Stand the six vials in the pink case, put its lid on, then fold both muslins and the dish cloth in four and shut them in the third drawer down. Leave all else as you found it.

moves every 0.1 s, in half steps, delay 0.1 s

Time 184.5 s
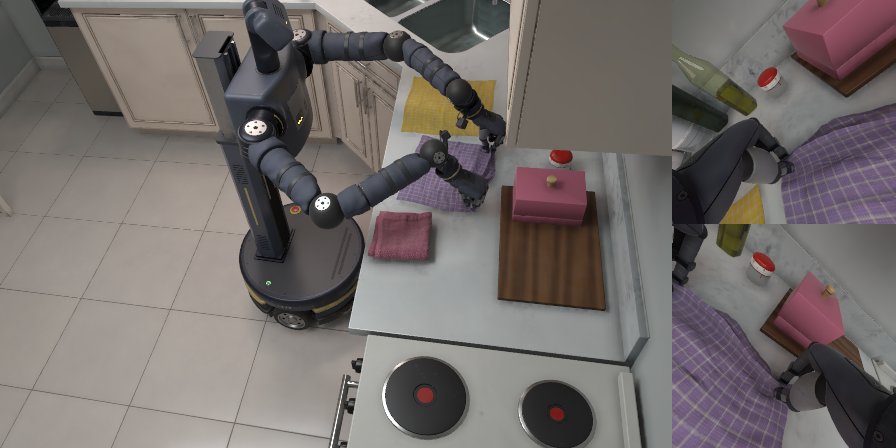C550 R566816524502600499597498477000t514538625i518550625m506545563r490543556l478542551e468785500 L587816575499600500403500523000t515461625i516446626m507456566r490460559l479460553e526771653

R498498500500500500500 L498496500m500499498l500499499
R494484501500502498500 L494480501500500498500r500499499l500499499
R490472501499502496500 L490470503499500496500m500499499
R486468504499500494500 L485470506499502496500r499499499l500499499
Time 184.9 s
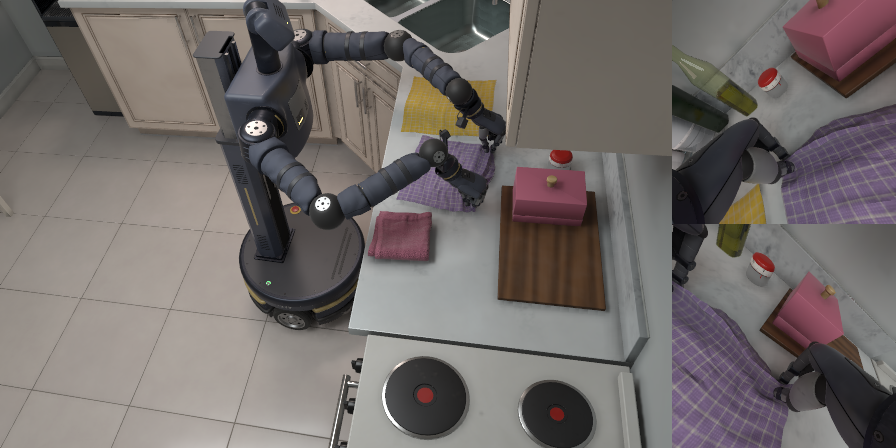C550 R565815524502600499597498477000t514538625i518550625m506545563r490543556l478542551e467784500 L586814575500600500403500523000t515461625i516446626m507456563r490459557l478459552e526770654

R485470506499500494500 L483472507497502494500r499499499
R483476507497502494500 L483476507497502492500r500499499
R481480507497502494500 L481478509499500492500
R479480507497502492500 L477480509499502492500r500499500
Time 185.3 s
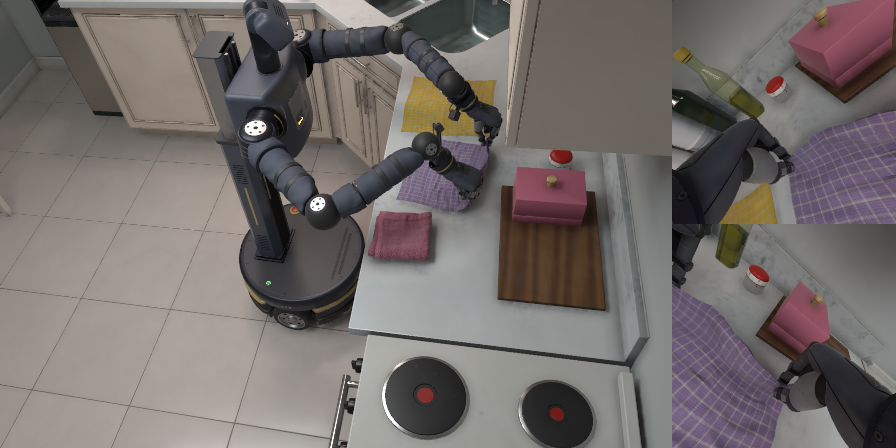C550 R562808525506600498597493476000t514538625i518550625m506545563r490543556l478542551e465782498 L583808577504600498403505524000t515461625i516446626m507455563r490458556l478458551e526767659

R477480507499502490500 L475478510497502492500
R475482510499502490500 L473482510497502492500
R473484510497502492500 L471484510497502490500
R471486508497502492500i503478489 L469488513499502490500e500484528
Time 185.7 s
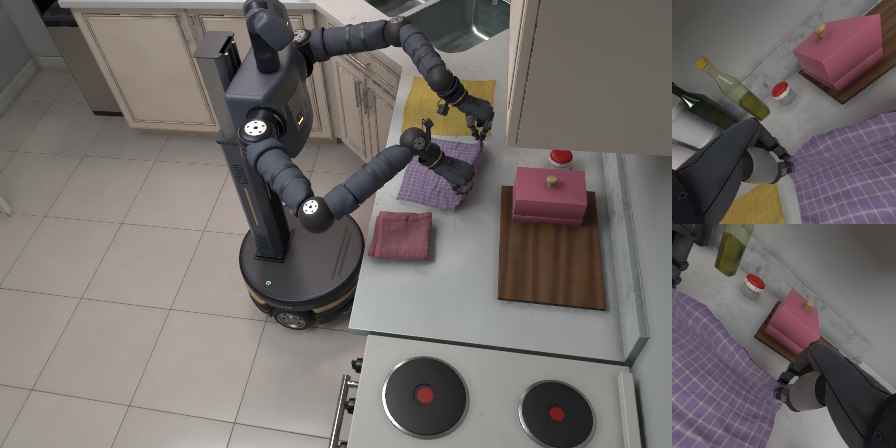C550 R557804527513599496596486475000t514538625i518550625m506545563r490543556l478542551e461782495 L578804578511599496404511525000t515461625i516446626m507455563r490457556l478458551e527765665

R471488510497502490500 L469488513499502490500
R469490511496504488500 L467490511496502488500
R469494511496504488500 L468494513496504488500
R471498510499502490500 L468496513496504488500
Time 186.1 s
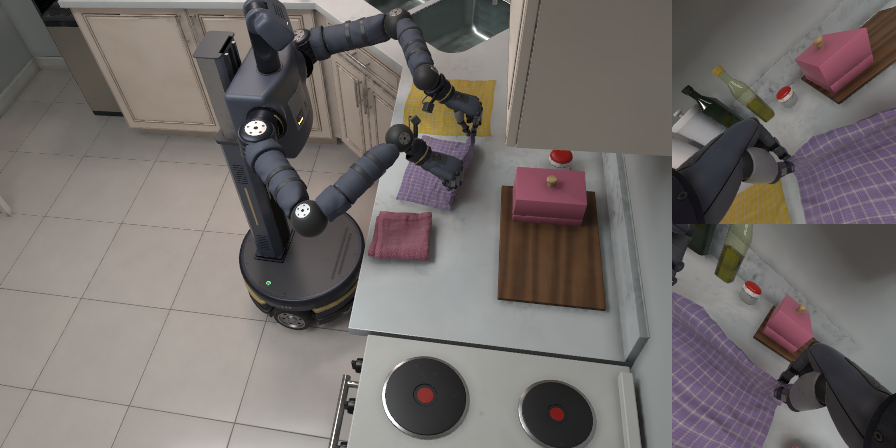C550 R551801529520598493594479473000t514538625i517551625m506545563r490543556l478542551e456782492 L572801581519598494406520526000t515461625i516446626m507455563r490457556l478458551e527762671

R469500511499502490500 L469498513496502488500
R469500511496502488500 L468502513496502488500
R469504511496502488500 L468504513497502490500
R471506510497502490500 L467506511499502490500
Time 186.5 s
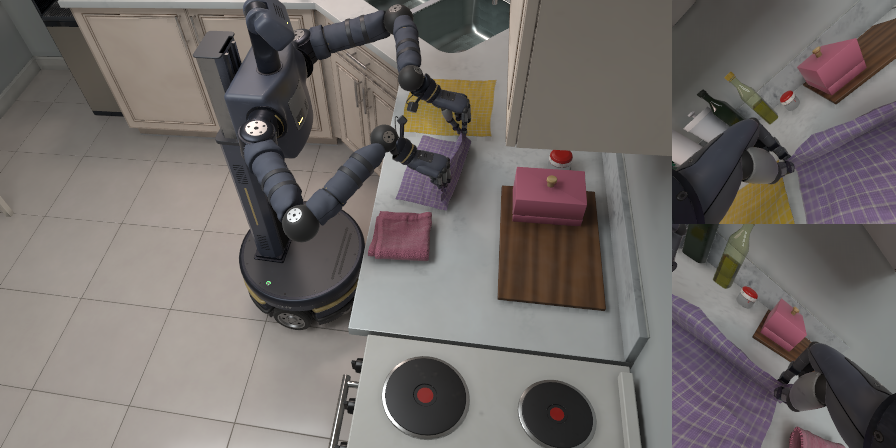C550 R545801531529595491591470472000t514538625i517551625m506545563r490543556l478542551e450783490 L565800584528596491408529528000t515461626i516446626m507455563r490457556l478458551e527762677

R471510508497504490500 L469510513498502488500e498496516
R471512510497504490500 L469512511496504488500
R473514510497502490500 L471512510497502490500
R475514510497502490500 L473516512499502492500
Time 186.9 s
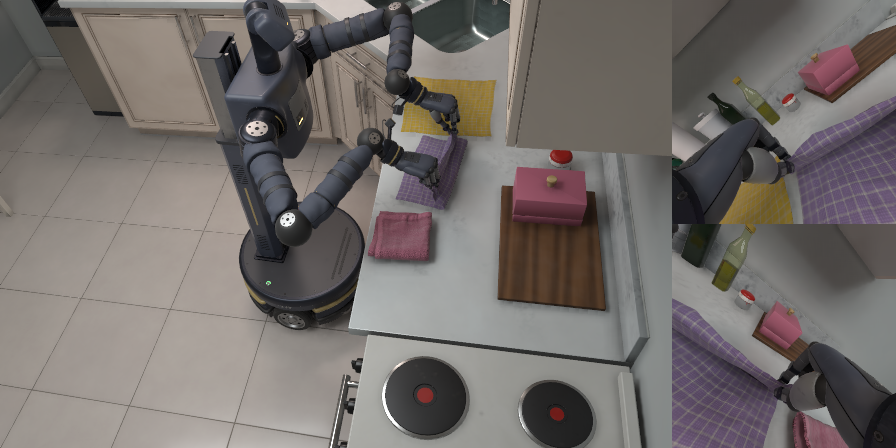C550 R539803533536593488588462471000t514538625i517551625m506545563r490543556l478542551e446785488 L559802586536593488412538529000t515461626i516446626m507455563r490457556l478458551e527763680

R477518507499502492500 L475518510499502492500
R479520507499502492500 L477520509497502492500
R481522507497502492500 L479522507497502492500
R483524507497502494500 L481524507499502492500
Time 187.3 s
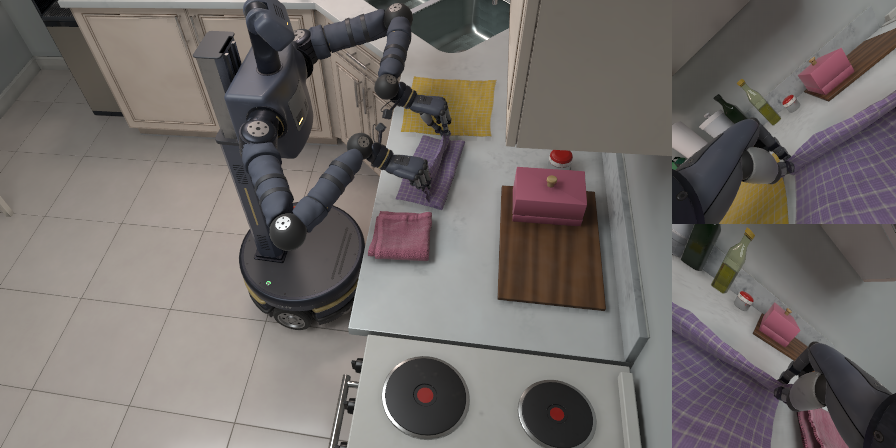C550 R534806535542590486585456470000t514538625i517551625m506545563r490543556l478542551e442787487 L553806588541590485415544529000t515461626i516446626m507455563r490457556l478458551e527765682

R484524504499502494500 L485524506499500494500
R486524504499500496500 L487524506499500496500
R488524504497500496500 L487526506499500496500e502510500
R490522503 L490524503499502496500e502510502
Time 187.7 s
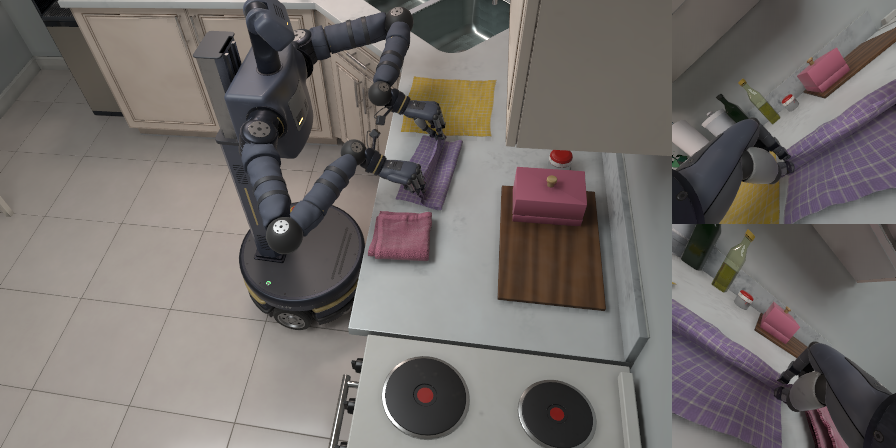C550 R531811536545588484583452470000t514538625i517551625m506545563r490543556l478542551e439790487 L550811589545588484417548529000t515461626i516446626m507455563r490457556l478458551e528769682

R494516503500500498500 L494514501e502508502
L498506500500500500500e500500498
hold
hold
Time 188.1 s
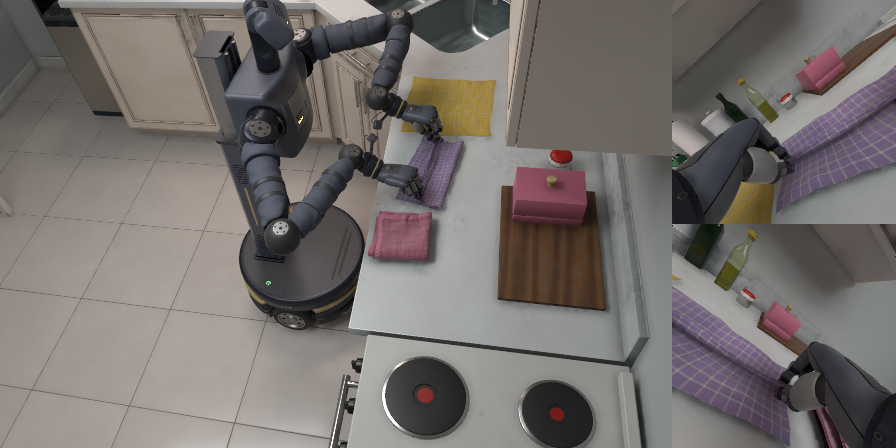C550 R530815536547587483582450471000t514538625i517551625m506545563r490543556l478542551e438791487 L549814590547587484418549530000t515461626i516446626m507455563r490457556l478458551e528770682

hold
hold
L500498502
hold
hold
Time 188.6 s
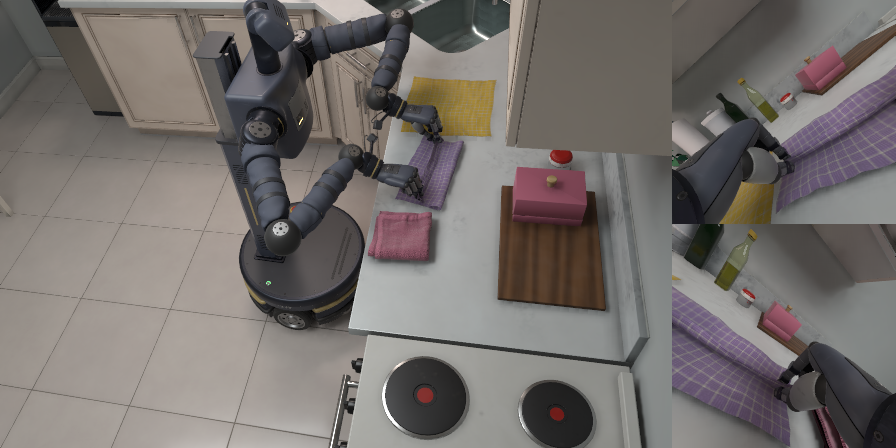C550 R530815536547587483582450471000t514538625i517551625m506545563r490543556l478542551e438791487 L549814590547587484418549530000t515461626i516446626m507455563r490457556l478458551e528770682

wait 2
L504500499
L508502499
L508502497
L508500497
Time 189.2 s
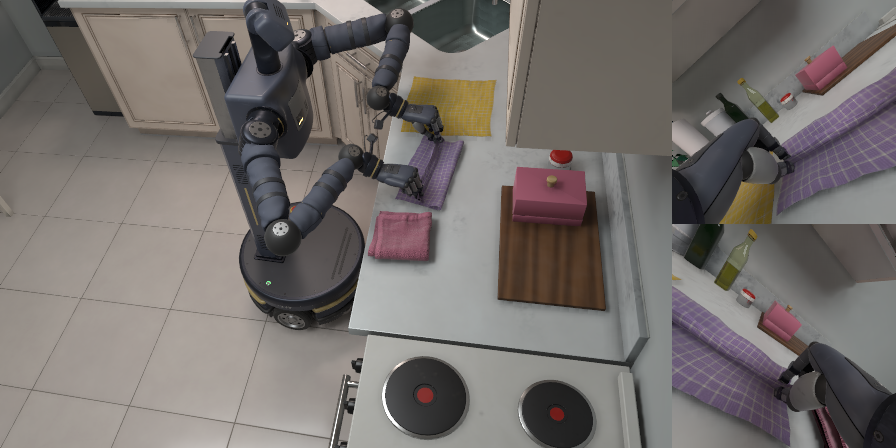C550 R530815536547587483582450471000t514538625i517551625m506545563r490543556l478542551e438791487 L549814590546587484418549530000t515461626i516446626m507455563r490457556l478458551e528770682

L508500497
hold
L502500500
L502500500
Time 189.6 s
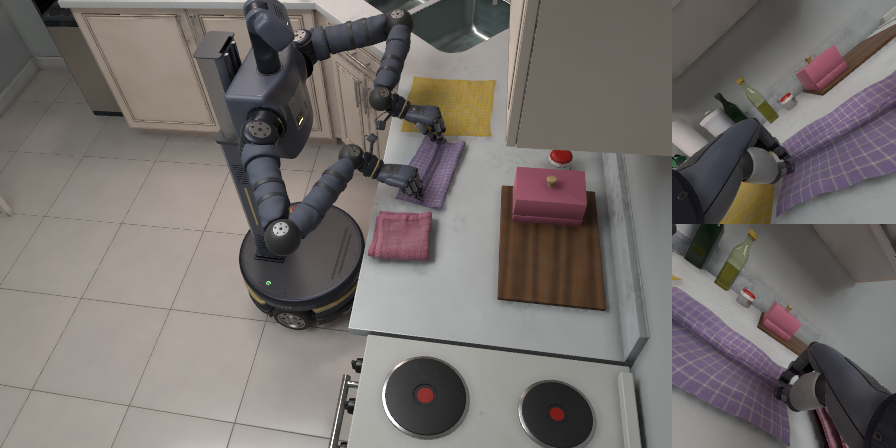C550 R530815536547587483582450471000t514538625i517551625m506545563r490543556l478542551e438791487 L551814589546587484418549530000t515461626i516446626m507455563r490457556l478458551e528770682

hold
hold
hold
R502496500503500508500t503521492i503480491m500500501r500500501 L500496500501500508500t502477491i504522491m500500501l500500501
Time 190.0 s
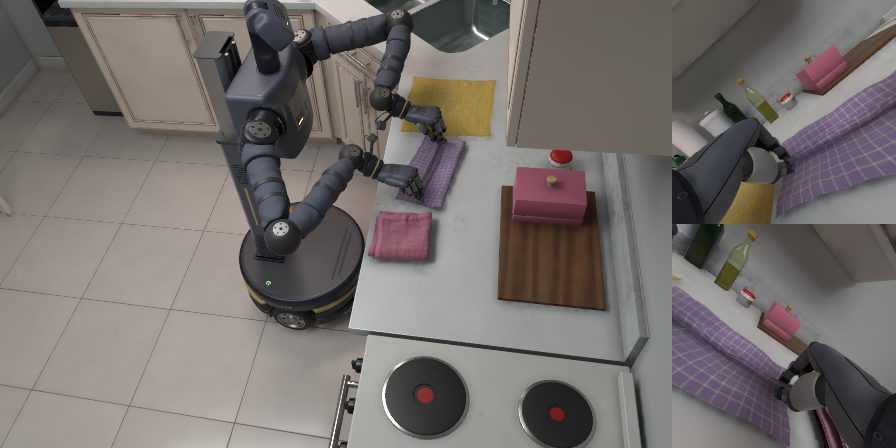C550 R530815536547587483582450471000t514538625i517551625m506545563r490543556l478542551e438791487 L551814589546587484418549530000t515461626i516446626m507455563r490457556l478458551e528770682

R502492498506502515500t502509496i500494497m500499505r500499502l501499503 L502494500504500516500t501490495i502509496m500501505r500502503l500500503
R502490498507502521500t501495499i498509500m500499509r500498505l501498507 L502494500507500521500t500506498i499494499m500501509r500501505l500501505
R502494500507500523500t501490500i498515500m500501507r500498508l500499505 L502496502507500523500t500511499i499488499m500499507r500502506l501502504
R500496502507500523500t502488501i498516500m500500506l500499503 L500496500507500523500t500513500i498486499m500500506l500501503
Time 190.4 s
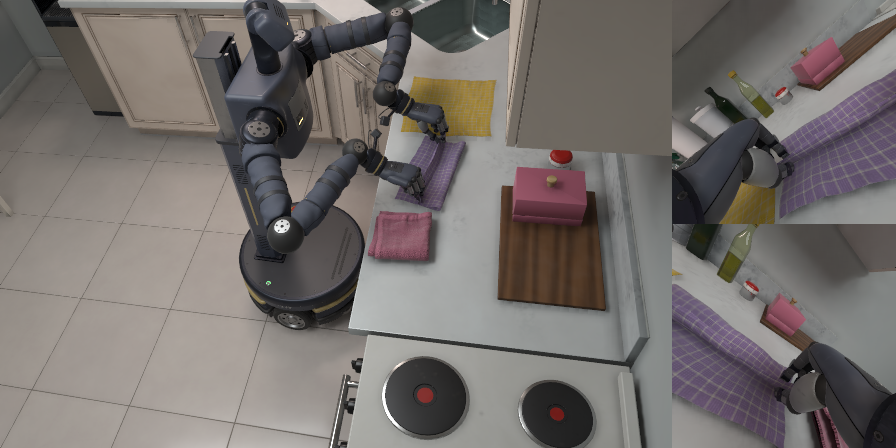C550 R530813536536592487587462468000t514537624i516554625m506544570r490541560l479540556e440789487 L551814589536593487413538531000t515462624i516445625m507456570r490459560l478459555e528769682

R496498503509500523500t501493500i499509500r500500504l500500502 L496496501509500523500t500508500i499491500r500500502
R492498503509500523500t500498500r500500502 L490498503509500521500t500503500i500498500r500500502l500500502e497482496
R486500504507500519500l500500502 L486500504507500519500r500500502
R481500507504500516500i500499500m500500501 L481500507504500516500r500500502
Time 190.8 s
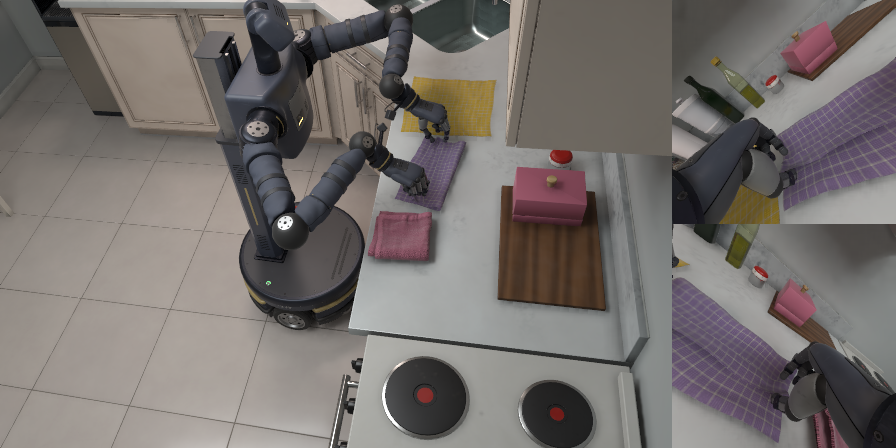C550 R528813537520598493592479466013t515528624i515566625m506544574r490540566l478540558e443787488 L549813590520598493408521533013t515473624i515434625m507456574r490459564l478460557e528766682

R477500507503500510500 L477500509503500510500t500499500r500500502l501500501
R473500510503500506500l501500500 L473500512503500506500
R469500511 L471498510
R469498513 L469498511l500501501
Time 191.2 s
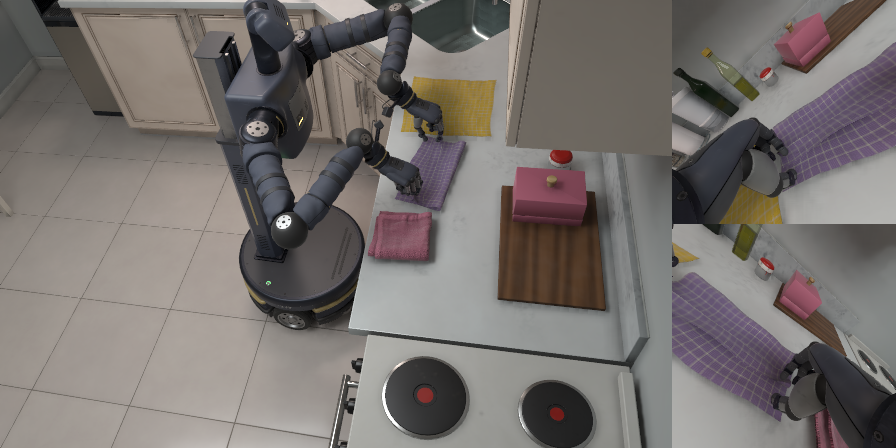C550 R522814539513599495593486466012t515528624i515566625m507544574r490540566l479539559e443786487 L544814592513599495407514533012t515472624i516434625m507456574r490459566l479460558e527765683

R471498512 L469498511
R471496510 L471496510
R473492510 L473494510
R475484510 L475484510
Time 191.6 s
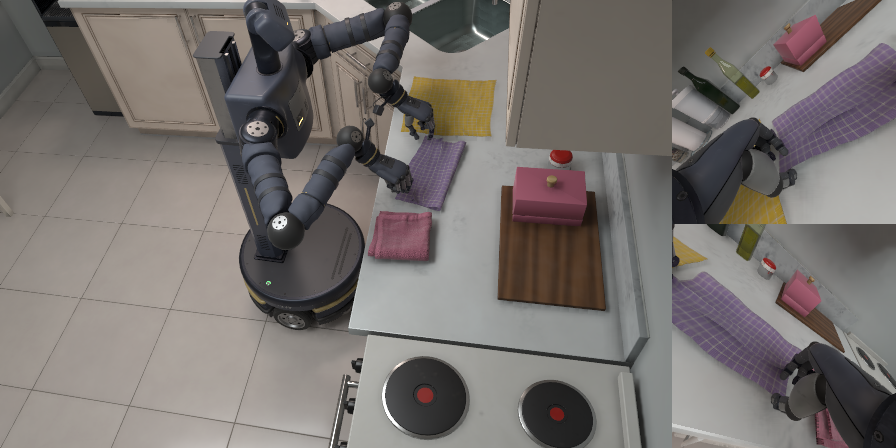C550 R516813541513599495593486466012t515528624i515566625m507544574r490540566l479539559e441785487 L537813594513599495407514533012t515472624i516434625m507456574r490459566l478461559e527765684

R479474507 L479474507
R485462506 L485462506e494472503
R489454506 L488454504e492466501
R494452503 L494452503
